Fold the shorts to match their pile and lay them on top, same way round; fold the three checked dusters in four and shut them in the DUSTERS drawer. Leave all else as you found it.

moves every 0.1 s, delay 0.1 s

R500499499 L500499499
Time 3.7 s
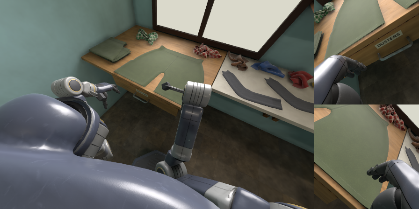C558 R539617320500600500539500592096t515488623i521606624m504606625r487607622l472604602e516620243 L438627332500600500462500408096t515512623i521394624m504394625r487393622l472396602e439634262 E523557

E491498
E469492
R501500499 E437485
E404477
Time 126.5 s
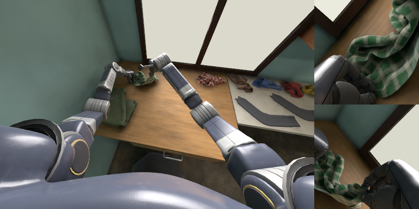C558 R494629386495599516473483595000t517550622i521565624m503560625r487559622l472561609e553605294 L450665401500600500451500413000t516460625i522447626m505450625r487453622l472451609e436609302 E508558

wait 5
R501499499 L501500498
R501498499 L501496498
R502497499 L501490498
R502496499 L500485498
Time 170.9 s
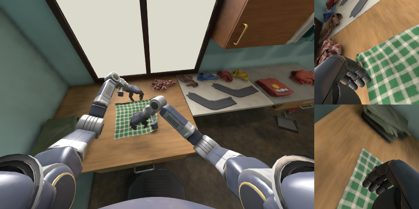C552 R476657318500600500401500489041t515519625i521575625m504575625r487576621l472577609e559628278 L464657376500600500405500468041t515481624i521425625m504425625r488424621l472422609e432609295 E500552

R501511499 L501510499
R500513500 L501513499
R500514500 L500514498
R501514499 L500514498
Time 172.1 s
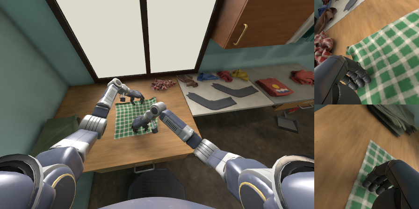C552 R476668318500600500401500489041t514519625i521575625m504575625r487576621l472577609e559630275 L464668376500600500405500468041t515481624i521426625m504426625r488424621l472422609e434610295 E500552

Ri501500500 Lm500499501
Rt501500500
Rt501505500i500496500m500496500r500496500l500497500 Lt500496500i500503500m500503500r500504500l500505500
Rm500495500l500496500 Lt500495500i500504500m500504500r500505500l500506500
Ri500496500m500495500r500496500 Li500504500m500504500
Rt500505500i500496500m500495500r500496500l500496500 Lt500496500i500504500m500504500r500505500l500505500
Rt500505500i500496500m500495500r500496500l500495500 Lt500496500i500504500m500504500r500505500l500505500
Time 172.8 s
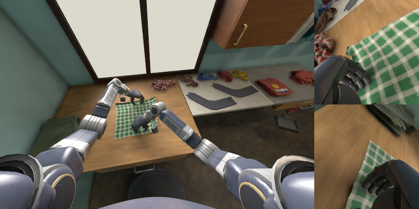C552 R476668319500600500401500489035t515521625i521572625m504570625r487572621l472574609e559630275 L464668376500600500405500468034t515478624i521429625m504429625r488429621l472428609e434610295 E500552

Rt500505500i500496500m500495500r500496500 Li500504500m500504500r500505500l500505500
Rt500506500i500496500m500495500r500496500l501494500 Lt500496500i500504500m500504500r500505500l500505500
Rt500506500i500496500m500495500r500496500l501494500 Lt500496500i500504500m500504500r500505500l500505500
Rt500506500i500496501m500494500r500496500l500494500 Lt500496500i500505500m500504500r500505500l500505500
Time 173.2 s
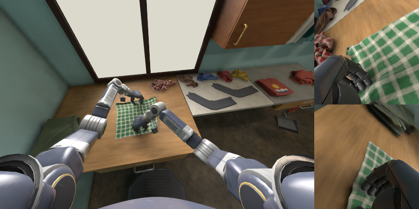C552 R476668319500600500401500489026t515524625i521567625m504565626r487567621l472568610e559630275 L464668376500600500405500468027t515475624i521432625m504434625r488435621l472433609e434610295 E500552

Rt500507499i500496500m500494499r500496500l500494500 Lt500495500i500505500m500504500r500505500l500505500
Rt500507500i500495500m500494500r500496500l500494500 Lt500495500i500505500m500504500r500505500l500505500
Rt500507500i500494500m500494500r500496500l500494500 Lt500495500i500505500m500504500r500505500l500505500
Ri500495500m500495500r500496500l500494500 Lt500495500i500505500m500504500r500505500l500505500
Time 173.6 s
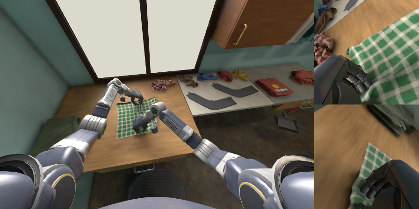C552 R476668319500600500401500489014t514531625i521562625m504558625r487562621l472560610e559630275 L464668376500600500405500468017t515470624i521437625m504438625r488441622l472440609e434610295 E500552

Rt501507500i500494500m500494500r500496500l500494500 Lt500495500i500506500m500504500r500505500l500505500
Rt501508499i500494499m500494499r500496500l500494500 Lt500494500i500506500m500504501r500505500l501505500
Rt501508499i500494500m500494500r500496500l500494500 Lt500493499i500507499m500504500r500505500l501505500
Rt501507499i500495500m500494499r500496500 Li500502499m500505500r500505500l500505500
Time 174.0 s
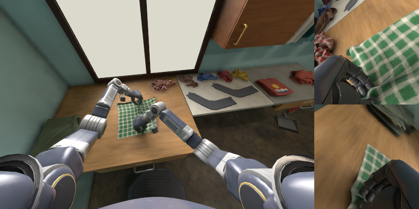C552 R476668319500600500401500489003t514535625i521555626m504552626r487558621l472553610e559630275 L464668376500600500405500468011t515468625i521441626m504443625r488447622l472446609e434610296 E500552

Rt501503499i500494499r500496500 Lt500497499m500506500r500505500l500504500
Rt501507498i500497499m501497499r500493500
Rt502522493i499490496m501493497r500493500 Lm500505500
Rt504535485i498483493m501490495 Lt500483495i499508498m500503498r500498500l500498500
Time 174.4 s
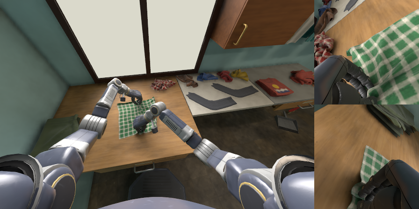C552 R476668319500600500401500489001t514535626i521552626m503550626r487552621l472549610e559630275 L464668376500600500405500468007t516467625i521442626m504448626r488453622l472451609e434610296 E500552

Rt506543478i498478490m501487493 Lt502469487i499515494m501506496r500498500
Ri497478489 Lt504459479i499521491m501509494
Lt503465481i499519491
hold
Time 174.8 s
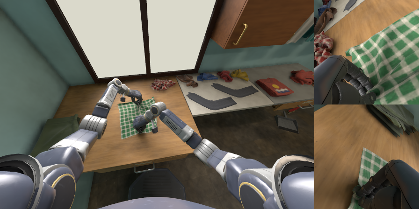C552 R476668319499600500401500489000t514541624i522552626m505549626r487547621l472549610e559630275 L464668376500600500405500468000t517460623i520445625m504449625r488451622l472449609e434610295 E500552

Lt503467482
Lr500501500l500501500
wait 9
R501500498 L500498499
R501496498 L500494499
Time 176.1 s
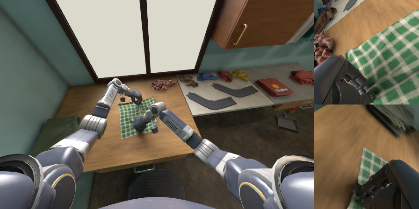C552 R476668319499600500401500489000t515542624i522552626m505550627r487547621l472549610e559630275 L464668376500600500405500468000t517458623i517444625m504449625r488452622l472450609e434610295 E500552

R501490499 L500489499
R500485499 L500485498
R500482497 L500482498
R501480496 L501480497
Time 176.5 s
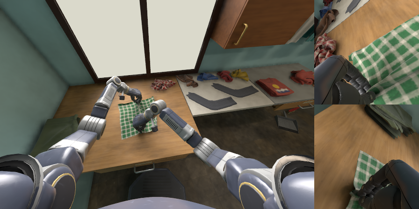C552 R476663318500600500401500489000t515542624i522552626m505550627r487547621l472549610e559629276 L464663376500600500405500468000t517458623i517444625m504449625r488452622l472450609e433610294 E500552

R501478496 L502477496e493498500
R501476495 L502476495
R501475494 L502475495
R501475493 L502474494
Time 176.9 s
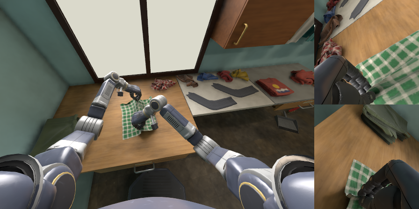C552 R477653317500600500401500489000t515542624i522552626m505550627r487547621l472549610e559628278 L465653374500600500405500468000t517458623i517444625m504449625r488452622l472450609e431610294 E500552

R501475493 L501474494
R501475494 L502475494
R501475494 L502475494
R501475494 L502475495
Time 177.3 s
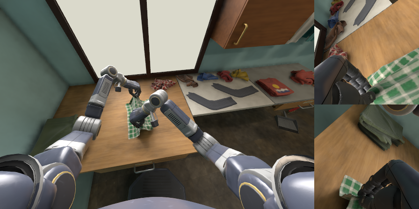C552 R477642314500600500401500489000t515542624i522552626m505550627r487547621l472549610e558626281 L465642372500600500405500468000t517458623i517444625m504449625r488452622l472450609e429609294 E500552

R501475494 L502474495
R500475494e499490512 L502474494
R501475494e499489513 L502475494
R502475494 L502475494
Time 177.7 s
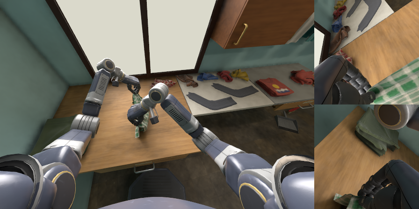C552 R477631312500600500401500489000t515542624i522552626m505550627r487547621l472549610e558623286 L466631370500600500405500468000t517458623i517444625m504449625r488452622l472450609e428608295 E500552

R501475494 L502475494
R501476494 L502475495
R501481495 L502480496
R500486496 L502486496
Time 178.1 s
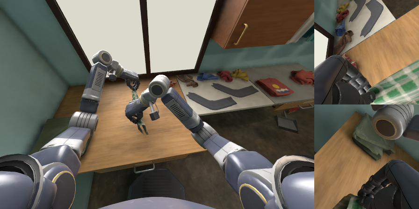C552 R477620310500600500401500489000t515542624i522552626m505550627r487547621l472549610e556618290 L466620368500600500405500468000t517458623i517444625m504449625r488452622l472450609e427605296 E500552

R500493497 L501493497
L501497499
R501499499
L501500499
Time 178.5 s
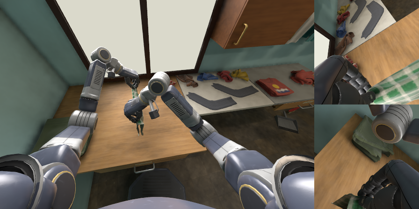C552 R477618309500600500401500489000t515542624i522552626m505550627r487547621l472549610e555617292 L467618367500600500405500468000t517458623i517444625m504449625r488452622l472450609e427603297 E500552

hold
hold
R501500499
hold
